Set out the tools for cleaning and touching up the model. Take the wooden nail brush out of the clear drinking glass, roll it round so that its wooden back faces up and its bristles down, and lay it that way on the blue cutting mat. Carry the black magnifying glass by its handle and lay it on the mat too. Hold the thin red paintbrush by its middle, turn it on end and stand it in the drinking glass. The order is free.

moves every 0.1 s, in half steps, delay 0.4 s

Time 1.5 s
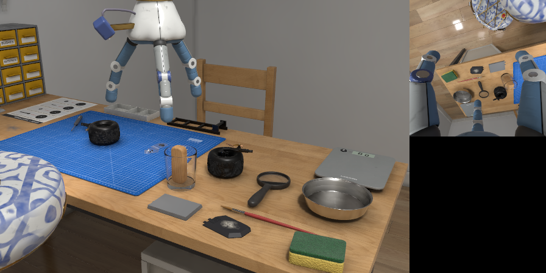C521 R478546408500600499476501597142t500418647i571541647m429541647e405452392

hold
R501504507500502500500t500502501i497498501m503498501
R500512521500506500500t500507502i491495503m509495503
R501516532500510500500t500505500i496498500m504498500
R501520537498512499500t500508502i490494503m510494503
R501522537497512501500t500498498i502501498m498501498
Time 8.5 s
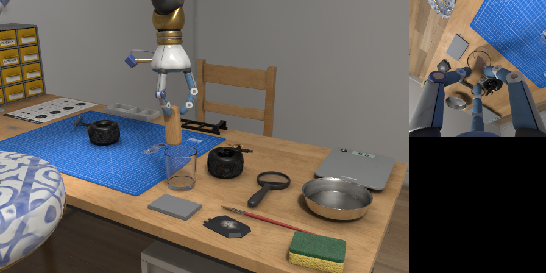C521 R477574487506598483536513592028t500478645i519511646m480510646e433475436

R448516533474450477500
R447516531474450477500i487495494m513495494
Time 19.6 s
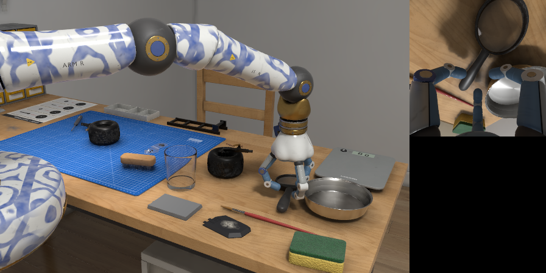C521 R545617461504600502594497467043t500470632i525515632m475514632e472529428

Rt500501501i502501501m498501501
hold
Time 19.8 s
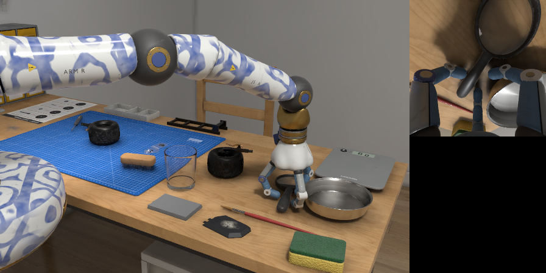C521 R545622461504600502594497467042t500469633i525514632m476514632e472533428

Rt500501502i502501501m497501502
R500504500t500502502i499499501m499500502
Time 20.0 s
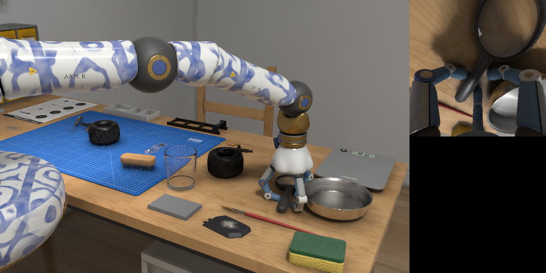C521 R546623461504600502594497467039t500471632i523513632m477514632e472537428

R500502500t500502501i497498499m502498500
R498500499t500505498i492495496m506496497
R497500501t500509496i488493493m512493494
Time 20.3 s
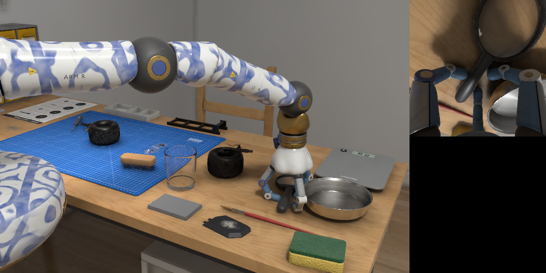C521 R545623461504600502594497467039t500472631i524514632m478513631e472537428

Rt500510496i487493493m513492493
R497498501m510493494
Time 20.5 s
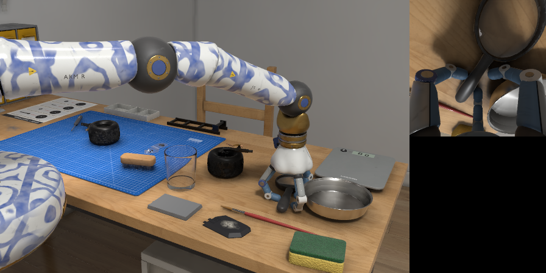C521 R545623461504600502594497467039t500472632i524514633m477514632e472537428

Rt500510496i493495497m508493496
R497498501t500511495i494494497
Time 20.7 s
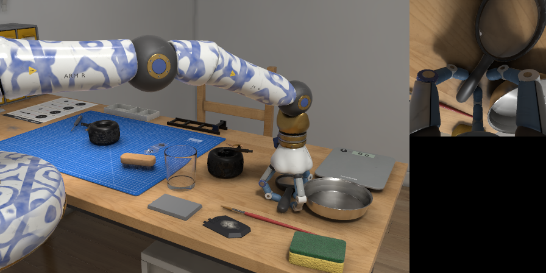C521 R545623461504600502594497467033t500474632i521512631m479512631e472536428

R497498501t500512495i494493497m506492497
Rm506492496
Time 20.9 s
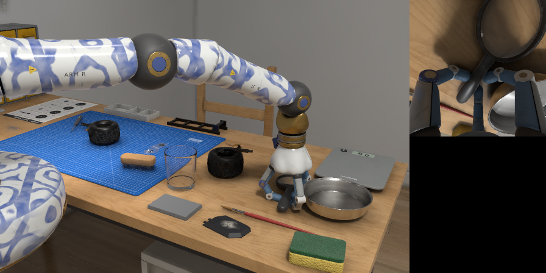C521 R545623461504600502594497467025t500477631i515509628m484511629e472535428

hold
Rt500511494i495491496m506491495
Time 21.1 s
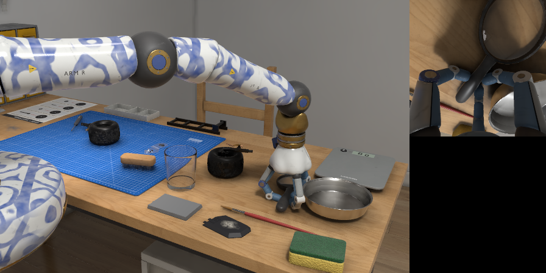C521 R545623461504600502594497467020t500477631i512509628m487510628e472534428

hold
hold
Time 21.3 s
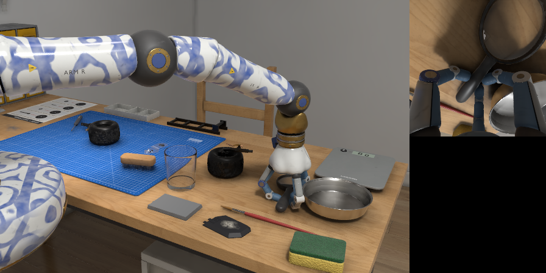C521 R544623461504600502594497467019t500478632i512510629m488510629e472534428

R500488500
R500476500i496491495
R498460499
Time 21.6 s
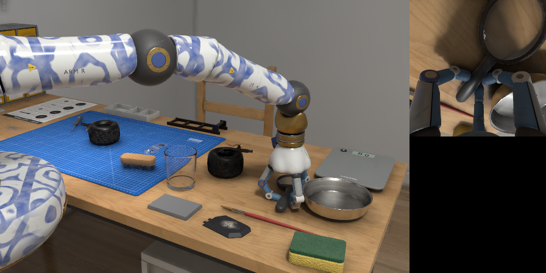C521 R544623461504600502594497467019t500478632i511509629m488510630e472534428

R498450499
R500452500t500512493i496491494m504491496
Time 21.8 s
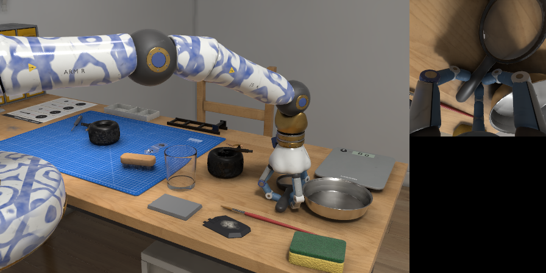C521 R544623461504600502594497467019t500478632i511509630m488510630e472534428

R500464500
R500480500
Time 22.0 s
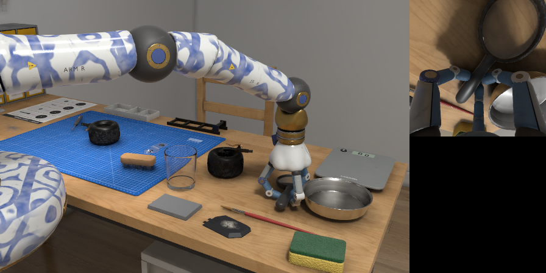C521 R544621461504600502594497467019t500478632i512509630m488510630e472531428

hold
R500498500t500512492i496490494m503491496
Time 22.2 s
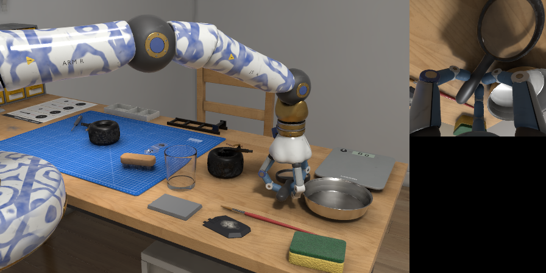C521 R544617461504600502594497467019t500478632i512509630m488510629e471527428

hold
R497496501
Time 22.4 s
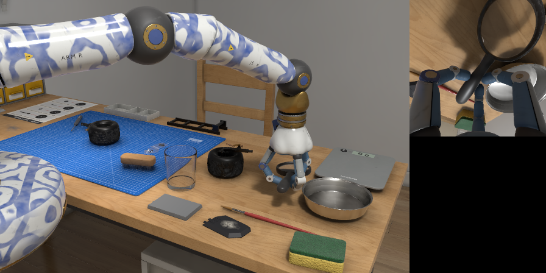C521 R544611461504600502594497467019t500478632i512509630m488510629e471524428

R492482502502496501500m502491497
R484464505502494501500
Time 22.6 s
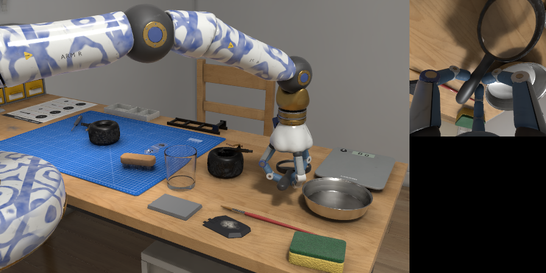C521 R544611461504600502594497467019t500478632i512509630m488510629e471524428

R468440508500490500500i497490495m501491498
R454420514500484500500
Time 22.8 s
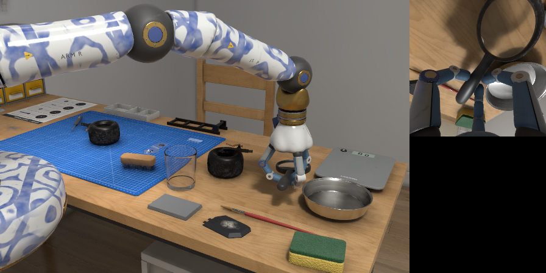C521 R544610461504600502594497467019t500477632i512508630m488509629e471524428

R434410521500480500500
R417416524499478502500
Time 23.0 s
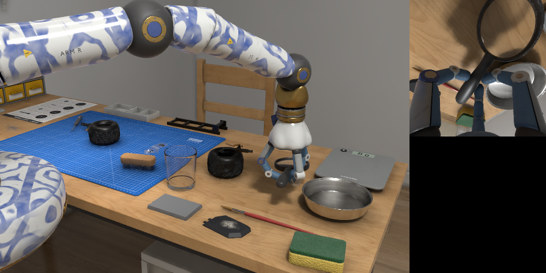C521 R543608462504600502595497468019t500477632i512508630m488509629e470521428

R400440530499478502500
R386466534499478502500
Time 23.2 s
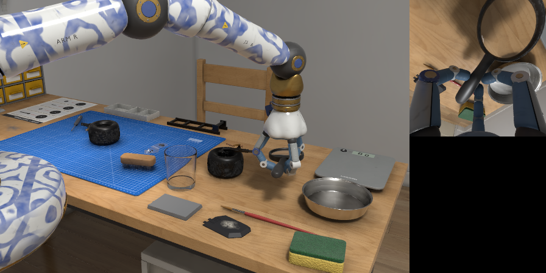C521 R539601463504600503596497472019t500477632i512508630m488509630e468514428

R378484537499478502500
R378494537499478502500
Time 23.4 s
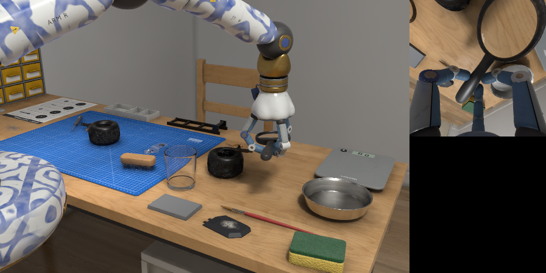C521 R532591466504600503598497480019t500477632i512508630m488509630e463502429

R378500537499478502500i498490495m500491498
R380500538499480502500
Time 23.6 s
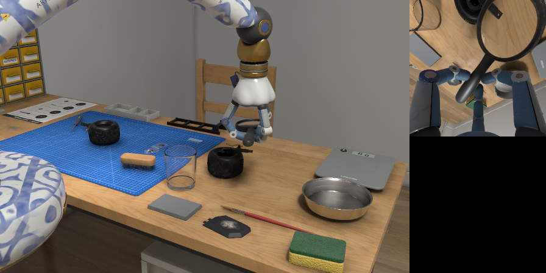C521 R521586469504600503599497488019t500477632i512508630m488509630e457491429

R380498538501480503500
R378498537501480503500
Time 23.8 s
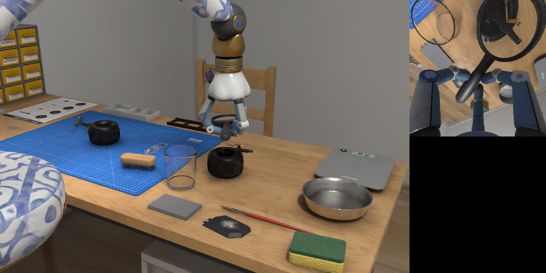C521 R507585474504600503600497497019t500477632i512508630m488509630e450483430

R378498537500480500500
R380500538500480500500
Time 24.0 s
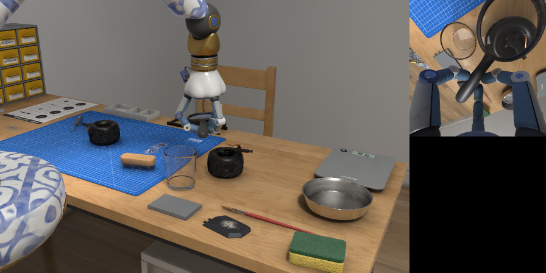C521 R494585478503600503600497505019t500477632i512508630m488509630e443478431

R380506538499478502500
R384516535501478503500
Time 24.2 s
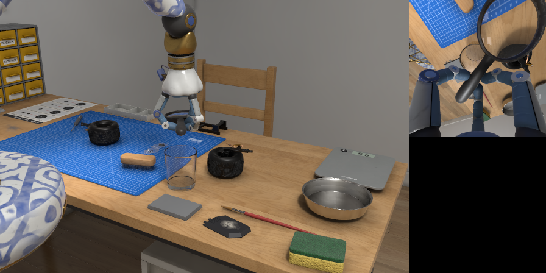C521 R481585482503600504599497512019t500477632i512508630m487509630e437474432

R393540534502478501500
R405564529500478500500t500514491
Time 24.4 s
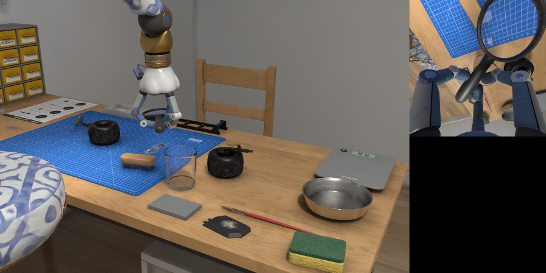C521 R468585487503600504598496520019t500477632i512508630m487509630e431471433

R421588526499478502500
R437598521502480501500
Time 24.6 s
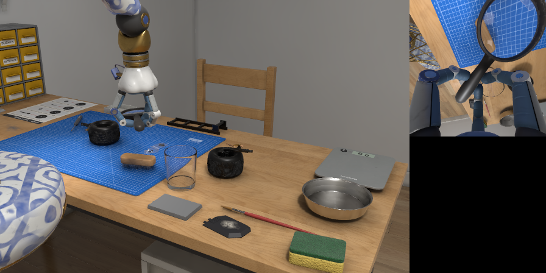C521 R455586491502600504596497528019t500477632i512508630m487509630e425470434

R459592512502486501500
R479580505502492501500
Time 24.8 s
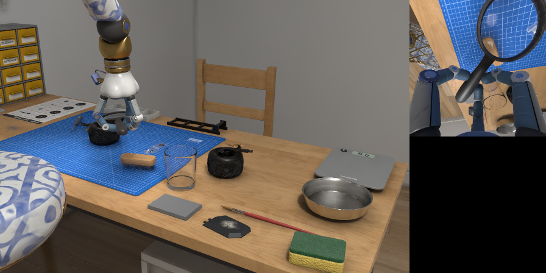C521 R444592495502600504593496536019t500477632i512508630m487509630e422470437

R494562503502496501500
R500546500
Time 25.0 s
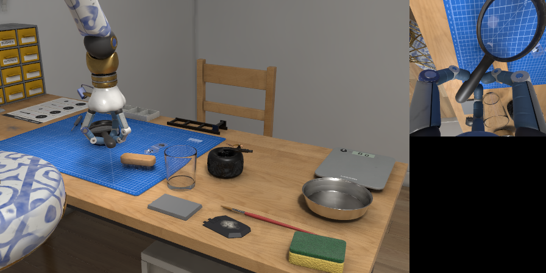C521 R436602498502600503590497544019t500477632i512508630m487509630e420475444

R501530498
R500520500
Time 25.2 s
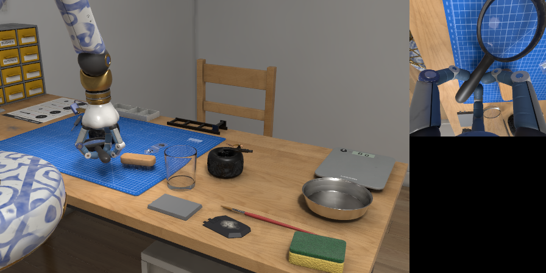C521 R432612499501600504588497548019t500477632i512508630m487509630e419481450

R500510500
hold
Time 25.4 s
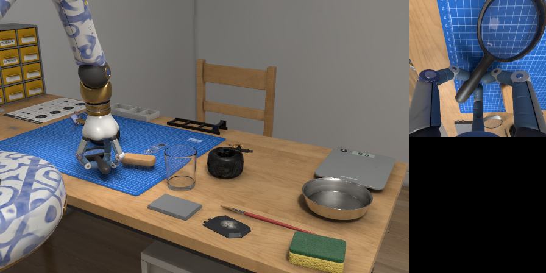C521 R431618499501600504587497549019t500477632i512508630m487509630e420486454

hold
Rt500510493i499493497m500493498
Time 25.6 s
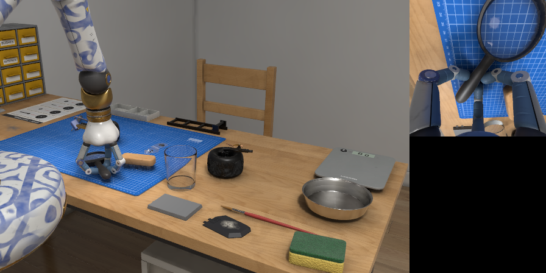C521 R431621499501600504587497549019t500477632i512508630m487509630e420488456

R500498500t500504498i500497499m500498500
R500496500t500499500i501500500m499500500
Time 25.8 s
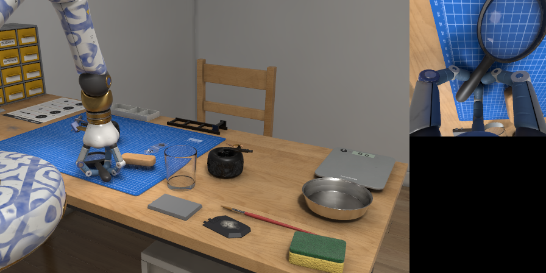C521 R431622499501600504587497549019t500477632i512508630m487509630e421489456

R500494500
R500494500i501500500m499500500
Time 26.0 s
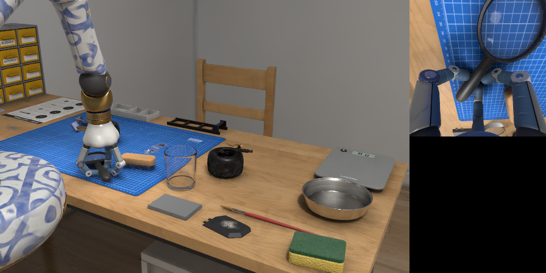C521 R431622499501600504587497549019t500477632i512508630m487509630e421489456

R500492500
R500482500t500498499i503501500m497501500
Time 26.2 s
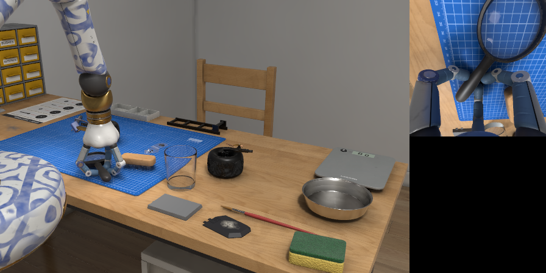C521 R431622499501600504587497549021t500476632i512508630m487509631e421489456

R500472500i505502500m495502500
R499468497t500493500i511505501m488505501
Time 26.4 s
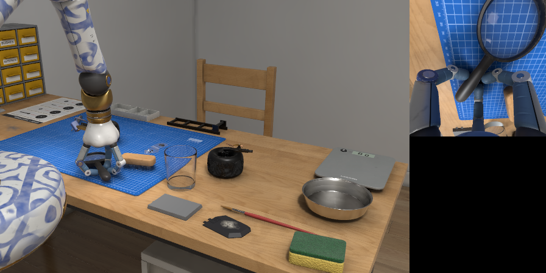C521 R431621499501600504587497549022t500475633i513509630m487510631e421489456

R499468497i511506502m489505501
R500480500t500497501
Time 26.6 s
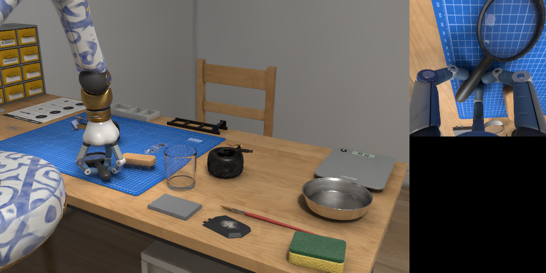C521 R431620499501600504587497549023t500475633i513509630m486510631e421488455

Rm497501501
Rt500501500i502501501m499500501
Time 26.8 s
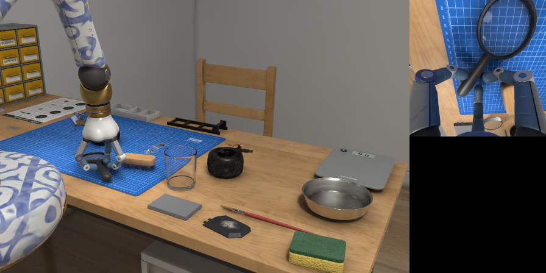C521 R431617499501600505587497549029t500473632i516510630m483511631e420486454

hold
R501496498
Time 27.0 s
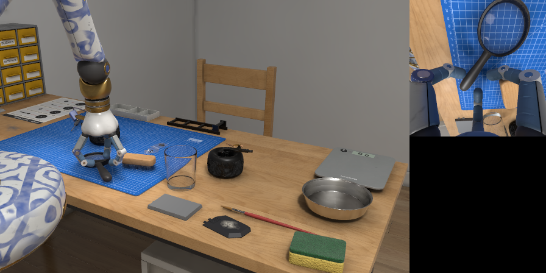C521 R431614499501600505587497549043t500468632i524514631m475515632e420484452

R507484495500498500500
R519466490500496500500t500501500
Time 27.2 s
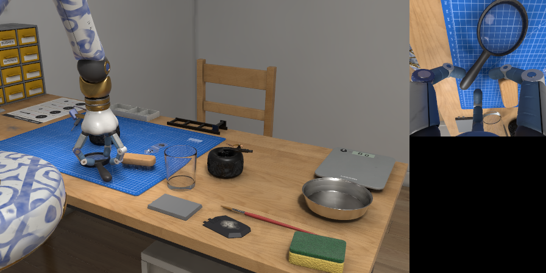C521 R431614499501600504587497549046t500468633i526515632m474515632e420483452

R535442480500492500500i497498499m503498499
R552426471498488499500i499499500m501499500
R569422460497484501500i498499499m502499499
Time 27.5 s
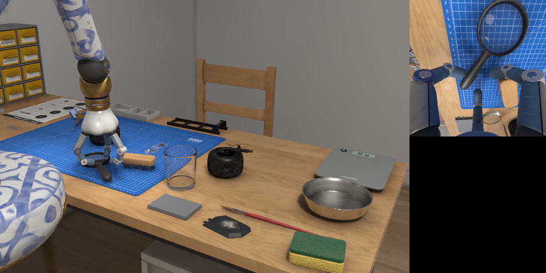C521 R431613499501600504587497549046t500469633i526515632m473515633e420483452

R585430452497484501500t500503498i495497497m506497497
R597446445498484499500t500502500i500500501m501500500
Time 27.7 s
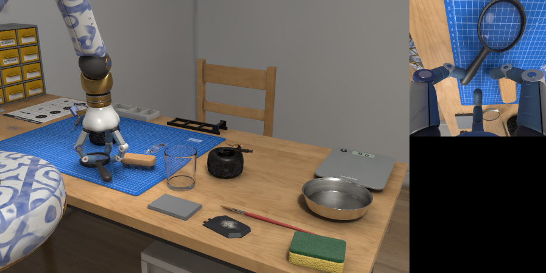C521 R433610498501600505587497550046t500469633i526515633m473515633e420481449

R605462440498484499500t500502499i496498499m504498499
R608480438497484501500t500501501i501501502m498501502
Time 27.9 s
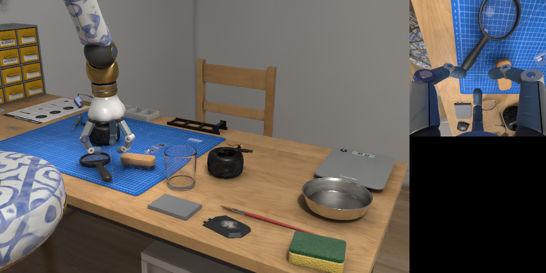C521 R437604496501600505585497553043t500469633i525515632m475515632e423476443

R613492438497484501500t500502501i500500501m499500501
R612498440498486499500t500502500i499499500m501499500
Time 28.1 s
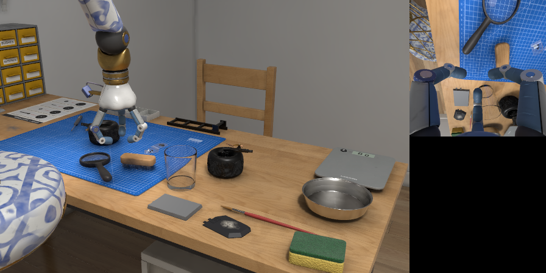C521 R448594490501600504581497559040t500470632i524514631m476514632e426471436

R611500437498486499500t500502500i500499500m500500501
R610500439498486499500t500502499i497498499m503499499
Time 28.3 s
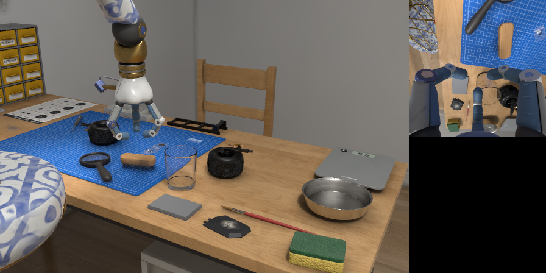C521 R459590483501600503577497564038t500472632i523513632m478513631e431470430

R610502439498486499500t500500501i500500501m500500501
R610508439499484497500t500502500i497499499m503498499
